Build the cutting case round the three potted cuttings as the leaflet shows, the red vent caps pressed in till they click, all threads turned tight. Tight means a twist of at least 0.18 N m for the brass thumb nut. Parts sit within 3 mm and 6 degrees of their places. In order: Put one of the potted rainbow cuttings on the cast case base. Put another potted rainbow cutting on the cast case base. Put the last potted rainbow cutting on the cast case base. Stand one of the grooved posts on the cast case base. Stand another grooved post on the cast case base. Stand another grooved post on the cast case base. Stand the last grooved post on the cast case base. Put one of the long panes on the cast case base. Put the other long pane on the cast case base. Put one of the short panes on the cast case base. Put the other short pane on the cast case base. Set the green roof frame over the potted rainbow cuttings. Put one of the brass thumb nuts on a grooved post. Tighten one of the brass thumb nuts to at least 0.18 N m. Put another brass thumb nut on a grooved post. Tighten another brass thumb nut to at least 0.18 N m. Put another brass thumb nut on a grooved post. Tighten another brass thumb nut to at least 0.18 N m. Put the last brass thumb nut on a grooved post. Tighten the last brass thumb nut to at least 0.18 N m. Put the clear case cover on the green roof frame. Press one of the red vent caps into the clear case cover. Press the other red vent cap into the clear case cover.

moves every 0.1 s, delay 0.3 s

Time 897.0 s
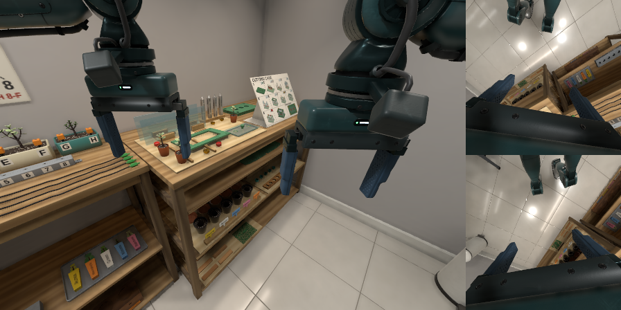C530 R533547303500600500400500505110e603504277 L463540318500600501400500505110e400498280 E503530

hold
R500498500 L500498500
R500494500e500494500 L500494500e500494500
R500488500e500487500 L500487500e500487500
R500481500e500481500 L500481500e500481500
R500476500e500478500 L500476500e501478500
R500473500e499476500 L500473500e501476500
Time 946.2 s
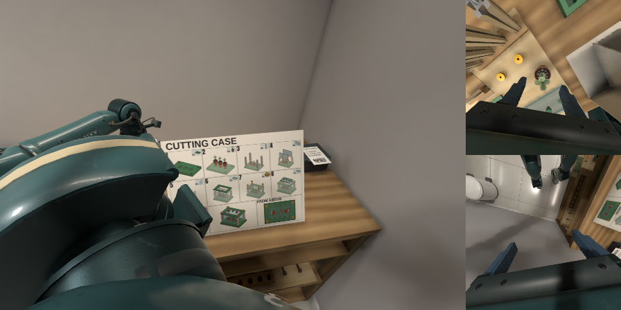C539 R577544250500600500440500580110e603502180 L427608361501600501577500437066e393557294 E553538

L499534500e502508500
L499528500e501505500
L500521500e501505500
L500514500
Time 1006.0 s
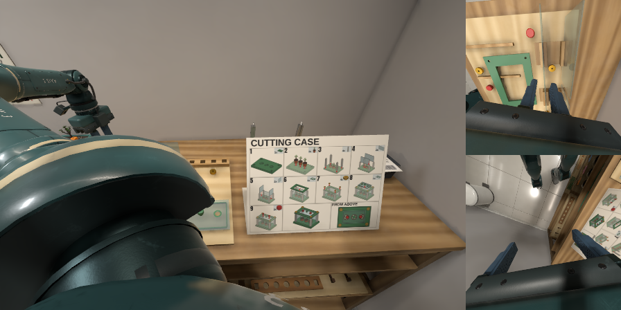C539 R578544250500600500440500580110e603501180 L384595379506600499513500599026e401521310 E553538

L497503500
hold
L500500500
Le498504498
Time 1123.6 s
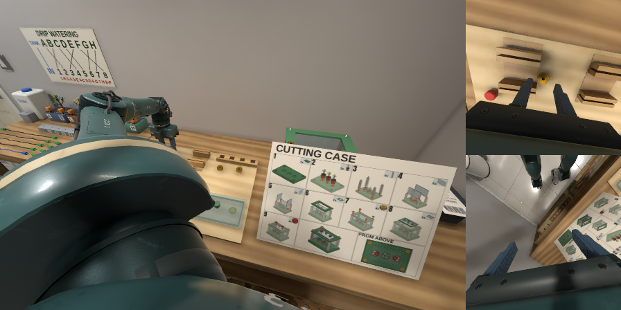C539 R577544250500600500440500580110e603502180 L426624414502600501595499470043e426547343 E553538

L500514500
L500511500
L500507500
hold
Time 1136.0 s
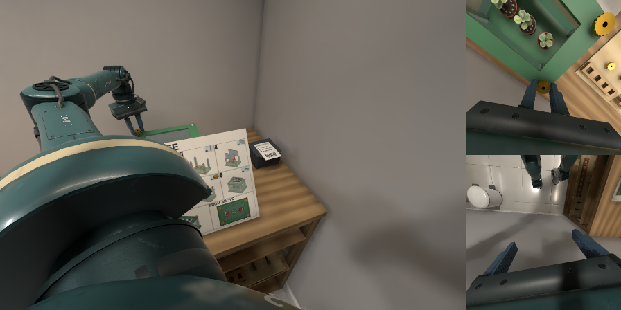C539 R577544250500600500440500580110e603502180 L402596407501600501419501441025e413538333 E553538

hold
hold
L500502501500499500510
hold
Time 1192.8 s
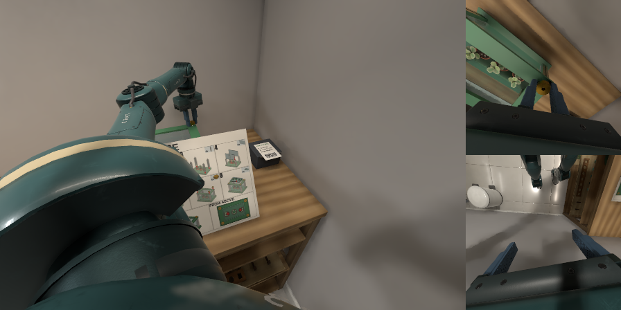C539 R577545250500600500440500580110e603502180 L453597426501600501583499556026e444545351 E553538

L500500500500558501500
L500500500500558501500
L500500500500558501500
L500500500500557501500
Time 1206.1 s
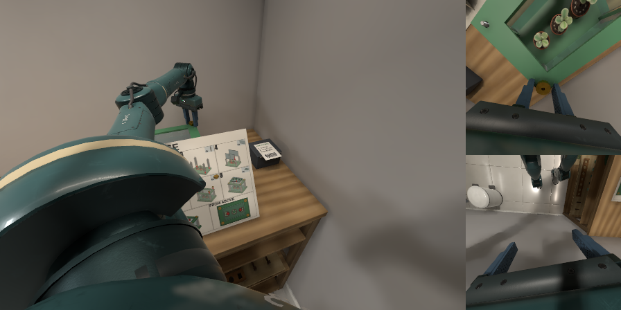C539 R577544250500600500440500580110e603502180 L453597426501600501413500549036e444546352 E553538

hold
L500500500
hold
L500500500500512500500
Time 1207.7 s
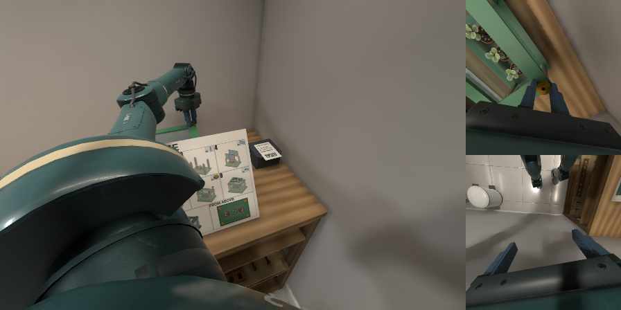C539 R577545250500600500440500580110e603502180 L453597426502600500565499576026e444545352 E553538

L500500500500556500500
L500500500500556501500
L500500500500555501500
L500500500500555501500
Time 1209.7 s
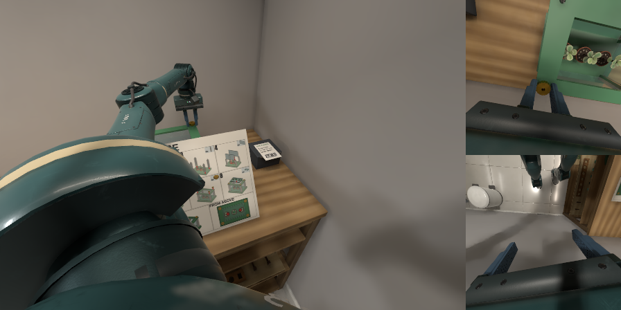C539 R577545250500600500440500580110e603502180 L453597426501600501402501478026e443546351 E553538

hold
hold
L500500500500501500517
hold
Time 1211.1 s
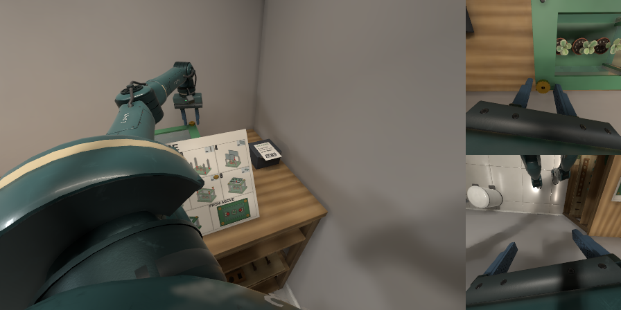C539 R577545250500600500440500580110e603502180 L453593426501600501401501488042e443544351 E553538

L500491500
hold
hold
hold
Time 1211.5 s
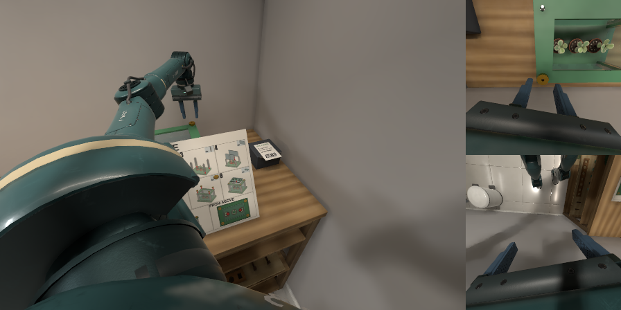C539 R577545250500600500440500580110e603502180 L453587426501600501401501488042e444542352 E553538

hold
B499500501
B497501511
B492504528
B487506546
B483507558
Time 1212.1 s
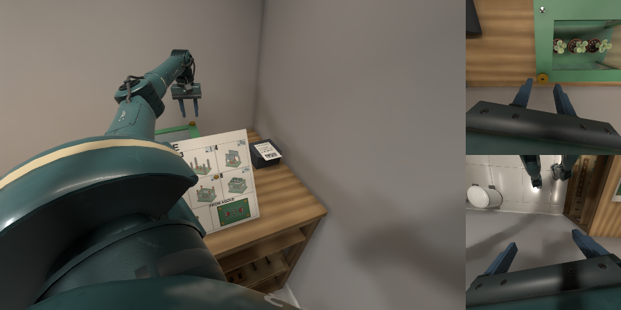C539 R577545250500600500440500580110e603502180 L453587426501600501401501488042e444542352 E553538

B482507561
B483507556
B487505544
B492503526
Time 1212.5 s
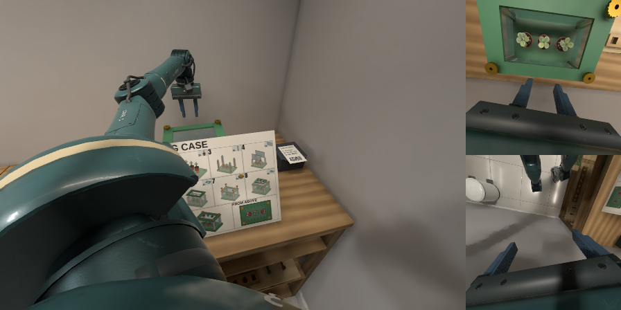C539 R578545250500600500440500580110e603502180 L453587426501600501401501488042e444542352 E553538

L502500500 B496502513
B496503518
B492506535
B487510553
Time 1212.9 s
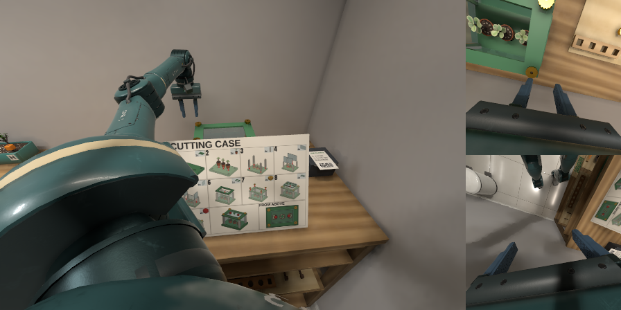C539 R578545250500600500440500580110e603502180 L453587426501600501401501488042e444542352 E553538

B484512561
B485512561
B487510553
B491507538
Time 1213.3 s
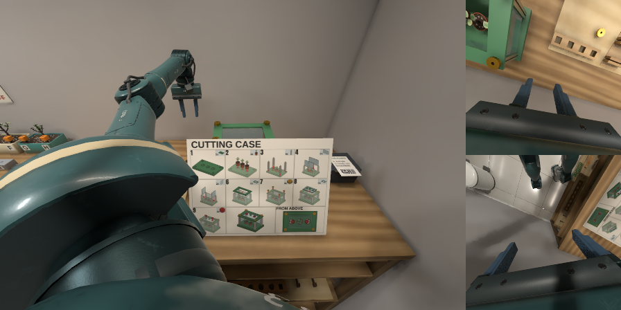C539 R578545250500600500440500580110e603502180 L453587426501600501401501488042e444542352 E553538

B495503518
hold
hold
hold
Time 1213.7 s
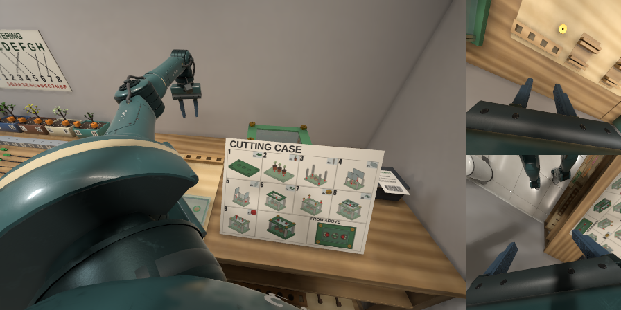C539 R578545250500600500440500580110e603502180 L453587426501600501401501488042e445542352 E553538

hold
hold
hold
hold
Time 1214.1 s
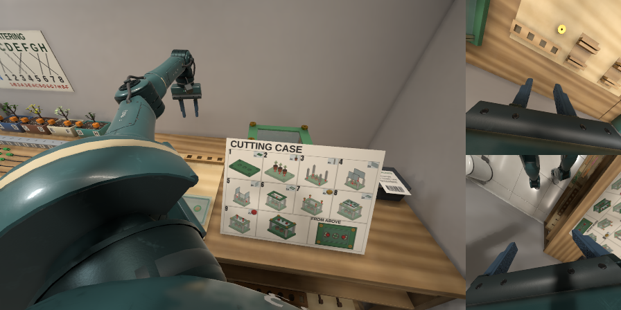C539 R578545250500600500440500580110e603502180 L453587426501600501401501488042e444542352 E553538

L499508496500496500500
L498518489500491500500
L495525478500481500500
L494528468500472500500
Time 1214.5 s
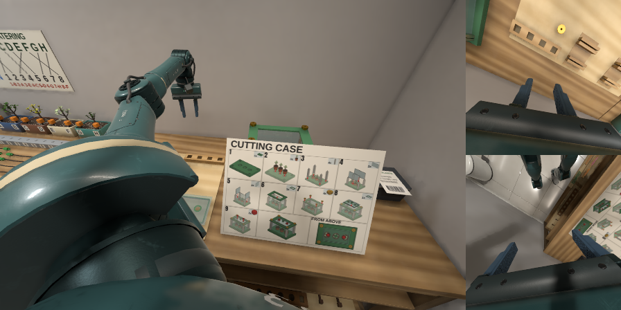C539 R577545250500600500440500580110e603502180 L453588426501600501401501486042e443543351 E553538

L493528461500468499500
L494527459500467499500
L494527459499466499500
L494531460499466499500
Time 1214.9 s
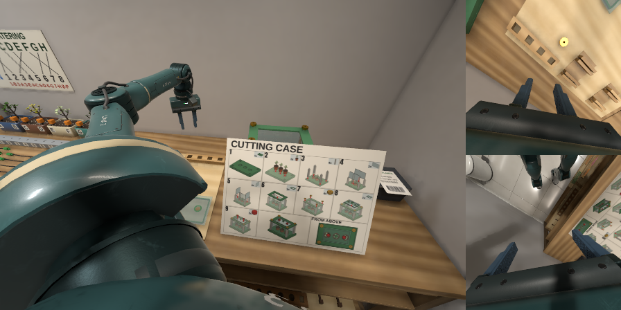C539 R578545250500600500440500580110e603502180 L451599414500600501411500454042e426543343 E553538

L494536464500469499500
L495539469500474499500
L497535480500484499500e494501495
L499527490499492499500
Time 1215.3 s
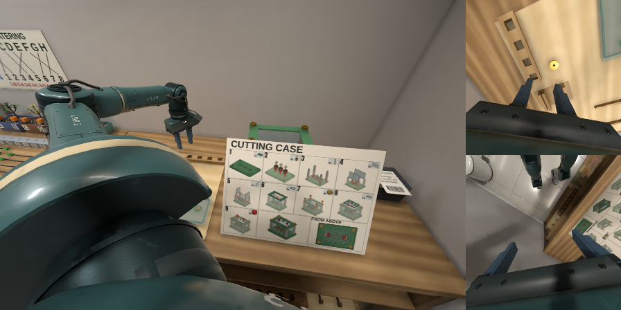C539 R578545250500600500440500580110e603502180 L449612398500600501442501419042e414538334 E553538

L501514498
L499505499
hold
hold
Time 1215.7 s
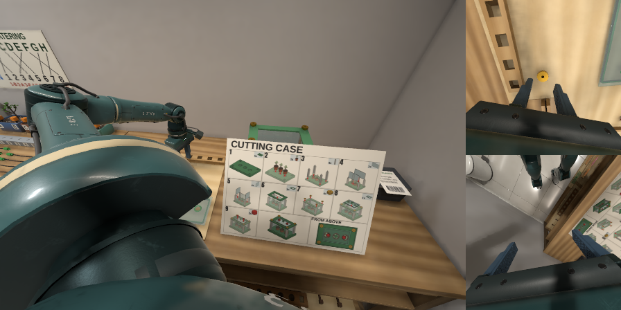C539 R577545250500600500440500580110e603502180 L448623392501600500456501410042e413539333 E553538

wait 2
L501500501
hold
L501500501
hold
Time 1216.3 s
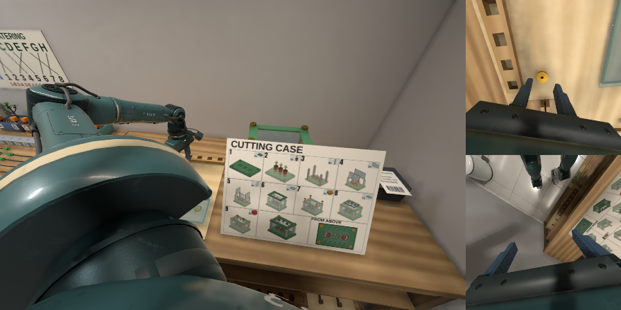C539 R577545250500600500440500580110e603502180 L448623392501600500455501411042e413539333 E553538

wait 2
L502507500
L503514500
L502519500
L501519500
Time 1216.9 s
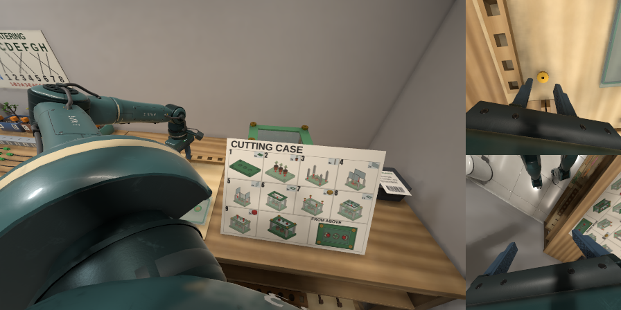C539 R577545250500600500440500580110e603502180 L448623393501600500455501411042e414539333 E553538

L500516500
L500512500
L500507500
hold
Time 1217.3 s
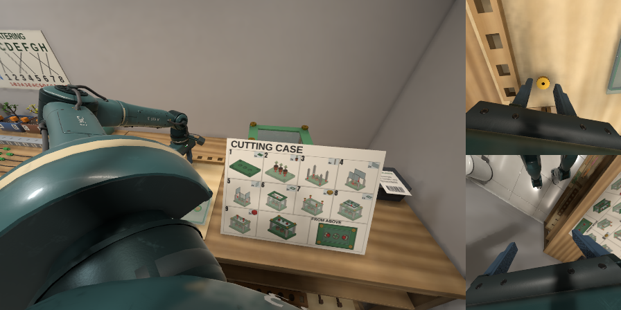C539 R577545250500600500440500580110e603502180 L449631393501600500455501411042e416541336 E553538

hold
L500500500501500500460
L500500500500500500460
L500500500500500500460
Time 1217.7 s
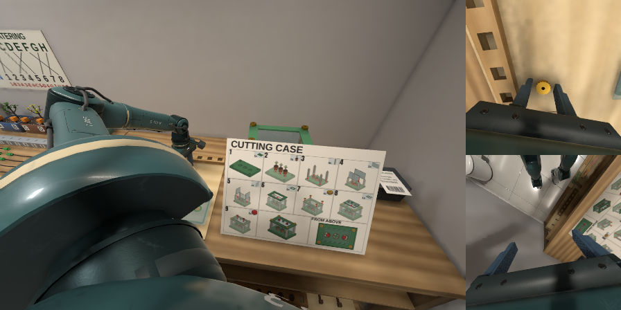C539 R577545250500600500440500580110e603502180 L449633393501600500455501411042e417541336 E553538

hold
hold
hold
hold
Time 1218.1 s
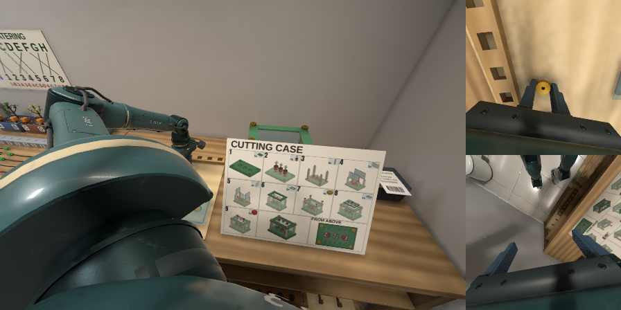C539 R577545250500600500440500580110e603502180 L449633393501600500455501411026e417541336 E553538

hold
L500490500
L501479500
L506464500500497500500
L512455499500493500500
L521451499500488500500
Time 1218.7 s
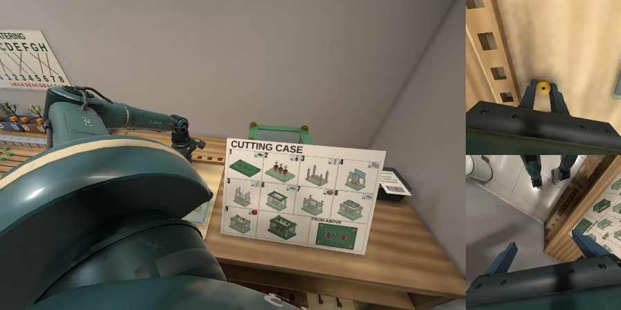C539 R577545250500600500440500580110e603502180 L449631393501600500455501411026e415540335 E553538

L529454498500483500500
L537459498499479500500
L543464498499476501500
L548470497500474500500
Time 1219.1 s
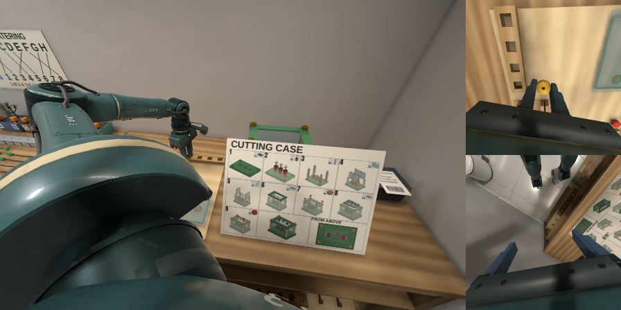C539 R577545250500600500440500580110e603502180 L456613392501600501467502406026e413538333 E553538

L550474497500472500500
L552478497500470500500
L553481497500470500500
L554484497500469500500
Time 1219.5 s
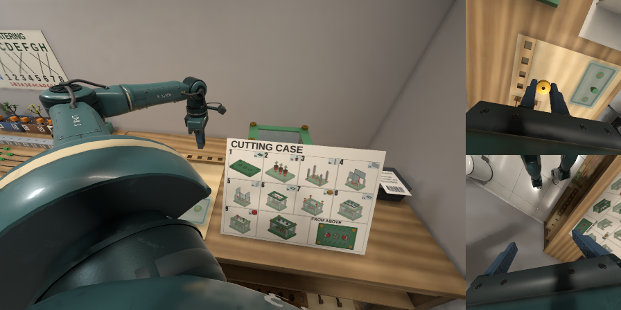C539 R577545250500600500440500580110e603502180 L473598391501600501501501400026e421541339 E553538

L555485497500469500500
L556488496500469500500e543504519
L556490496500468500500
L555490497500468500500
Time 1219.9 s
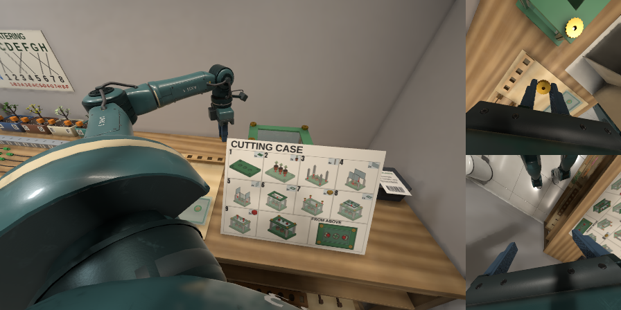C539 R577545250500600500440500580110e603502180 L495590390500600500543500410026e436546349 E553538

L555491496500468500500
L556491497501468500500
L556492496501468500500
L556492496501468500500
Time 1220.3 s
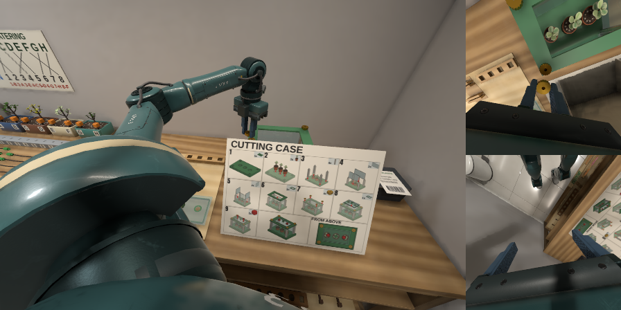C539 R577545250500600500440500580110e603502180 L518586389500600500578500438026e456547354 E553538

L556493497500468500500
L556494497500468500500
L555496497501469500500
L554499497502469500500
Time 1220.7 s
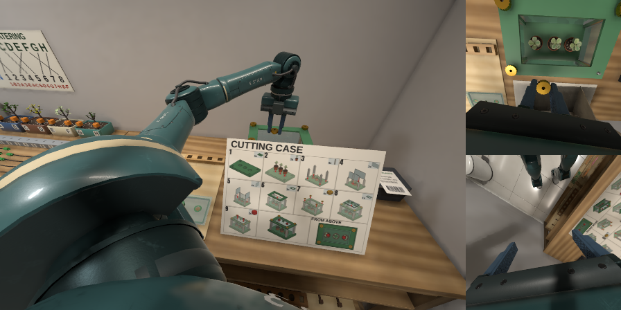C539 R577545250500600500440500580110e603502180 L541582387500600500598500479026e479545354 E553538

L550502497501471499500
L535508498501480499500
L518513500501490500500
L506511501501496500500
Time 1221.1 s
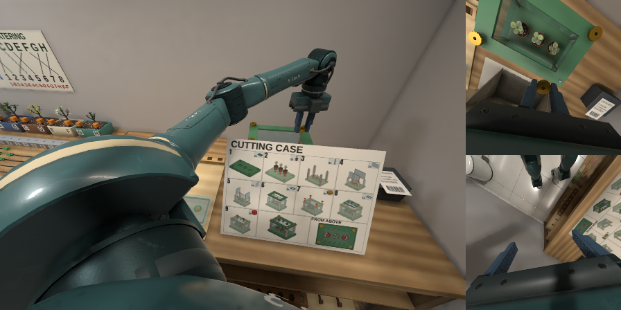C539 R577545250500600500440500580110e603502180 L564581386500600500597500524026e504541346 E553538

hold
hold
hold
L499506500
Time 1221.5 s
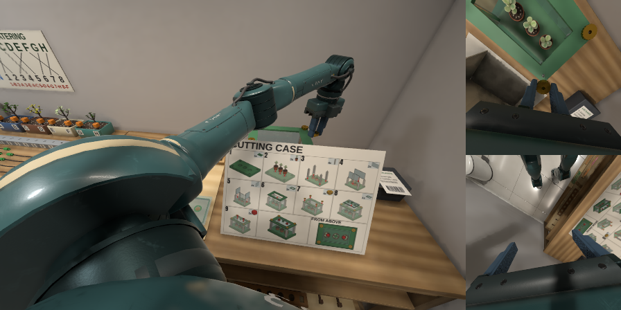C539 R577545250500600500440500580110e603502180 L571585385500600500593500538026e510542343 E553538

L499512500
L499516501
L500517500500500499500
L499515500
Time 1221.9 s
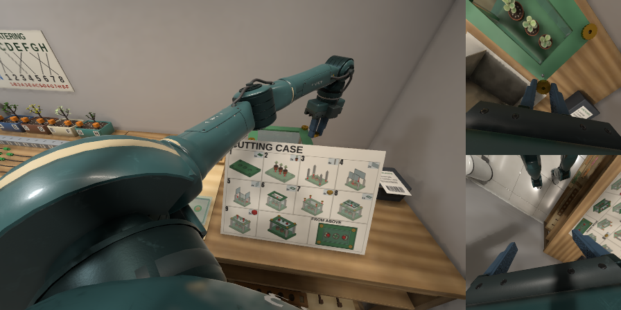C539 R577545250500600500440500580110e603502180 L571586385500600500593500538026e510543343 E553538

L499512500
L500509500
L501507500
L500505500
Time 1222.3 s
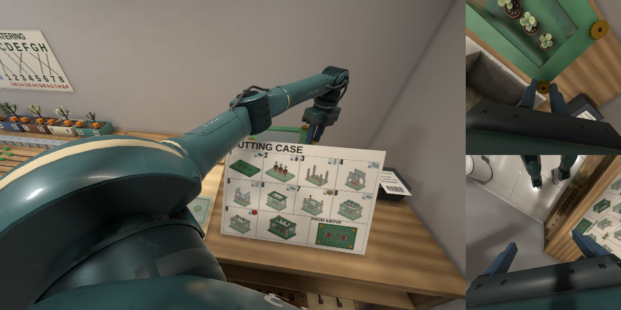C539 R577545250500600500440500580110e603502180 L571592385501600500593499538026e508546344 E553538

L499505500
hold
L500502500
hold
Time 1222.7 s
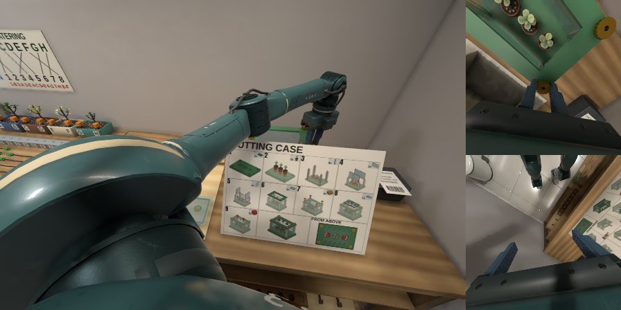C539 R577545250500600500440500580110e603502180 L571595386501600500593499538026e508548344 E553538

hold
L500502500500522500500
L500502500500544500500
L500502500500555501500
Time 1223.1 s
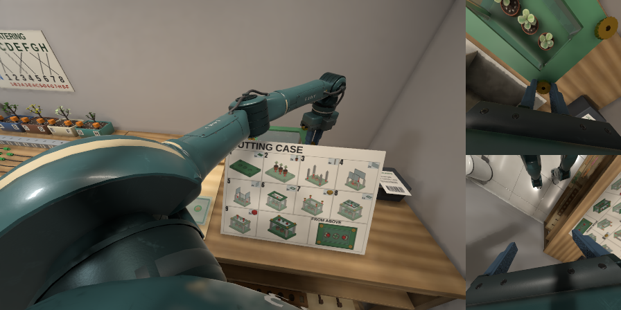C539 R577545250500600500440500580110e603502180 L571595386501600501593499538026e508548344 E553538

L500502500500556501500
L500502501500556500500
L499502501500556500500
L499502501500556500500
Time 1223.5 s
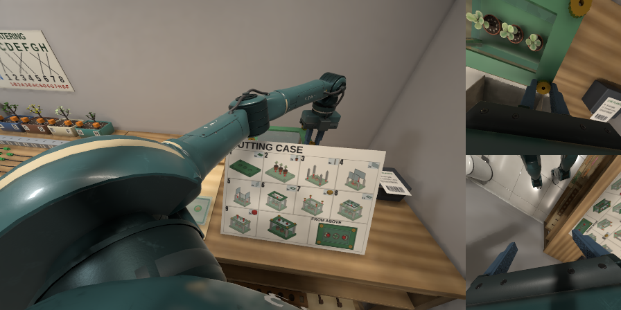C539 R577545250500600500440500580110e603502180 L571595385501600500598499480026e508547344 E553538

L500502501501556500500
L500502501501556501500
L500502501501557501500
L500502501500557501500
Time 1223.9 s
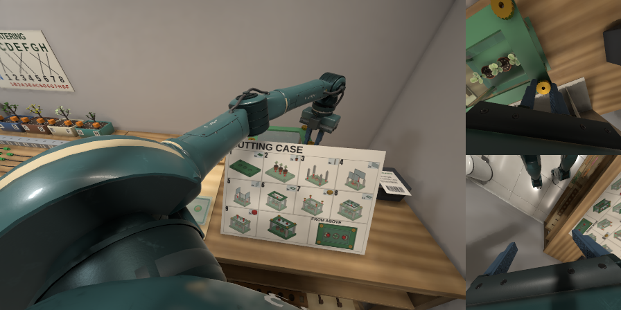C539 R577545250500600500440500580110e603502180 L571596386502600500555499416026e508547344 E553538

L500502501500556500500
L500502501501556500500
L500502501501556500500
L500502501501556500500
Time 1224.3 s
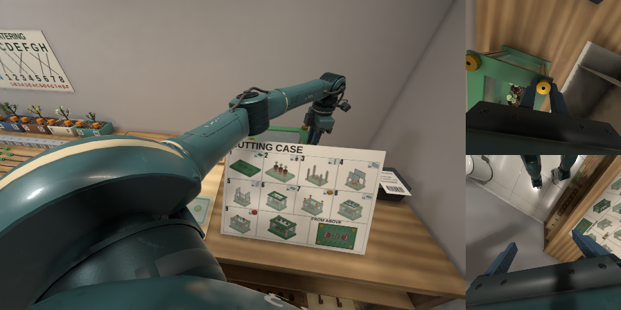C539 R578545250500600500440500580110e603502180 L571596386501600500478500402026e508546344 E553538

L500502501501556500500
L500502501501557500500
L501502501501556500500
L501502501501556500500
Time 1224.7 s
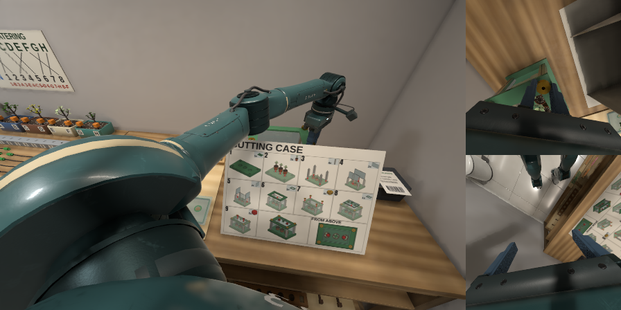C539 R577545250500600500440500580110e603502180 L571596386501600500416501446026e508546344 E553538

L501502501500556500500
L501502501500557500500
L501502500500553500500
L500502500500534500500
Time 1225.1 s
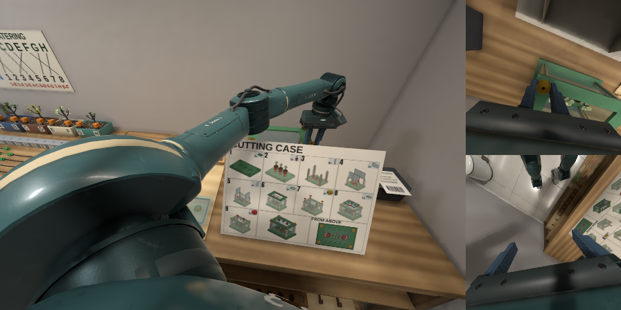C539 R578545250500600500440500580110e603502180 L571596386501600500403501523026e508545344 E553538

L500502501500514500500
hold
hold
L500502500500500500510
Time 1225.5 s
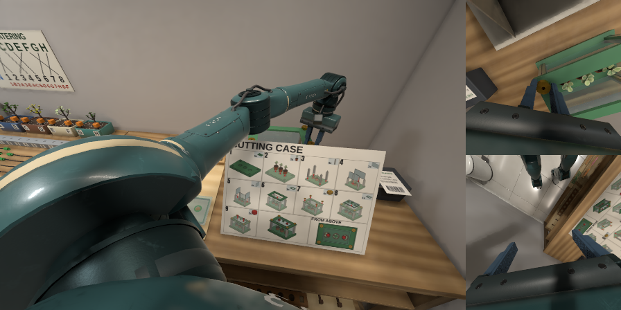C539 R577545250500600500440500580110e603502180 L571596386501600500432500573026e509545344 E553538

hold
hold
hold
L500499500501497500500
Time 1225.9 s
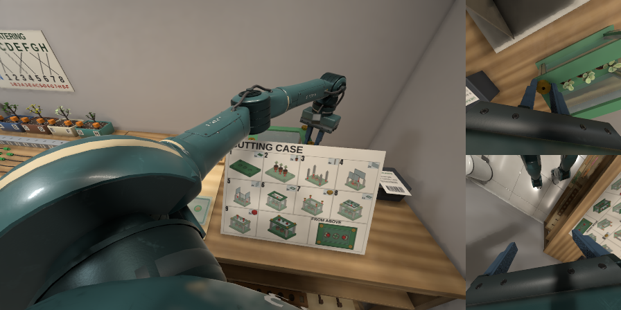C539 R577545250500600500440500580110e603502180 L571596386501600500433500574030e508545344 E553538

L500500500500478500500
L500500501500457500500
L500500500500445499500
L500500500500443499500
